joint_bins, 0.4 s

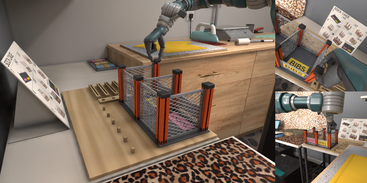R joints 55 86 -65 117 64 -48 49, 488 -320 192, 1 18 -98, 100 -9 -1, 11, tips 15 29 124, 15 65 125, 7 44 63, -10 42 56, -22 41 51. Torso joints 669. Base. Camera 1011 380 401, -48 -79 -39, -85 52 -1

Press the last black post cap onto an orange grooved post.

124 127 126 127 123 133 131 0 128 128 128 128 128 128 128 128 128 128 128 128 128 128 128 128 128 128 128
